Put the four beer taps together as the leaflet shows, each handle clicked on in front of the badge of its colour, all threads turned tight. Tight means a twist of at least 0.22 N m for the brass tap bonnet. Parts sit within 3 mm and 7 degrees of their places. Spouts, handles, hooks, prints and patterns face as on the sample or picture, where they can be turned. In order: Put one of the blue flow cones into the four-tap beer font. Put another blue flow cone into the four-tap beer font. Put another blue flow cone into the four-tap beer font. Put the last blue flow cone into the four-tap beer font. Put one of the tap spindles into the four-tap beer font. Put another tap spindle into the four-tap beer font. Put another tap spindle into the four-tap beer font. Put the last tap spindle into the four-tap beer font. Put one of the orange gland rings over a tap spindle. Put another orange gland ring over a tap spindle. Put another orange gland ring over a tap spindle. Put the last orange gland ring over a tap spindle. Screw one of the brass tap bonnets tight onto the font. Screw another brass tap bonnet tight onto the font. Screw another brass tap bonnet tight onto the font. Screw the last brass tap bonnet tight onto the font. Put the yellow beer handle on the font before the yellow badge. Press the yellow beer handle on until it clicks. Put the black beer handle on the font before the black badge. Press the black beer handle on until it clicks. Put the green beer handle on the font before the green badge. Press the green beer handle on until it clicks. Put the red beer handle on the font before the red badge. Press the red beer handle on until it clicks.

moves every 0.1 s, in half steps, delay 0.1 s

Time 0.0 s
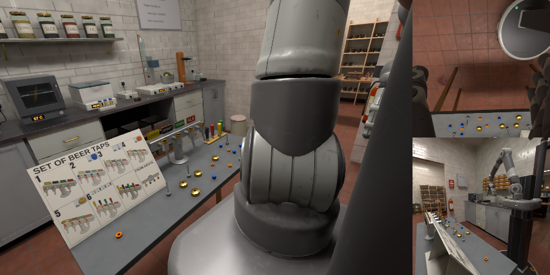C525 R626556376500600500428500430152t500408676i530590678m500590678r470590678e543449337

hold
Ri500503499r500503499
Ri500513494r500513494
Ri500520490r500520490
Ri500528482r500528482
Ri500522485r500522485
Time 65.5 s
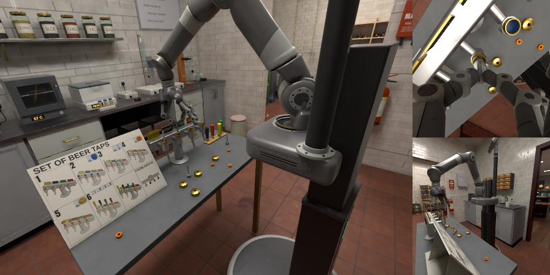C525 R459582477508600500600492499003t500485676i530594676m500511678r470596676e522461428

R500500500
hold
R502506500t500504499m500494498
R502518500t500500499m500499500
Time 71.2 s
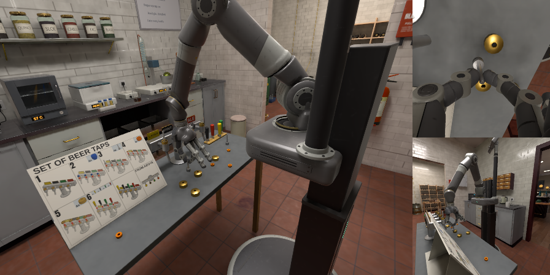C525 R472620454506600497586493450003t500486675i530609669m500512678r470608669e509470419

R522408527500476498500i500495503r500492505
R520410533500474500500i500495502r500491504
R517414543500474500500i500502499
R513416549500474498500
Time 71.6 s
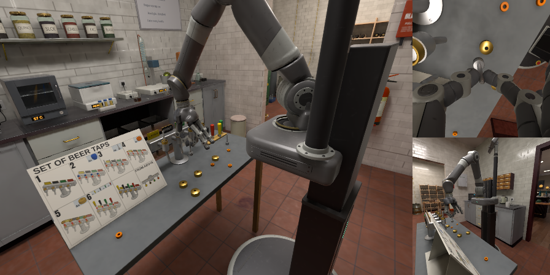C525 R476600460507600497593493465003t500486675i530601675m500512678r470599674e524459419

R507422557500474498500
R500430566500474498500
R491442578500472498500
R485458583500474498500
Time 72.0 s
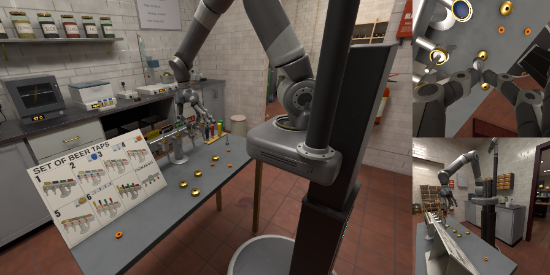C525 R478582473507600499599493484003t500486675i530606672m500512678r470595676e532454421

R485476581500484500500
R486490571500492500500
R491504550500496500500
R494512528
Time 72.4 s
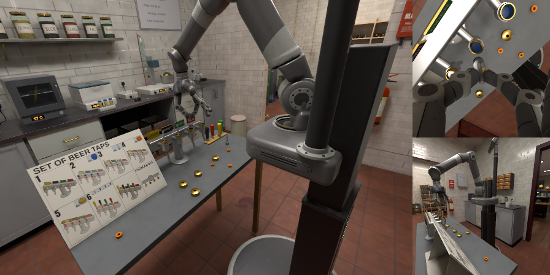C525 R475576490508600499600492498003t500486675i530606672m500512678r470595676e528458429

R497508510
R500502502
hold
hold
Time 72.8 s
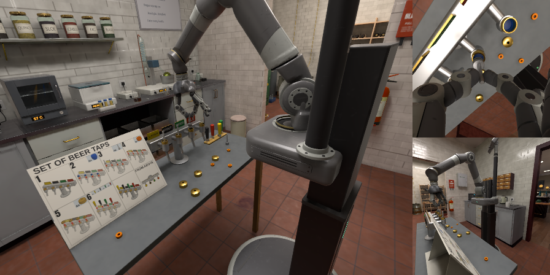C525 R474578494508600499600492499003t500486675i530606672m500512678r470595676e526460431

R498502502
R498504502
R500510502
R500516500
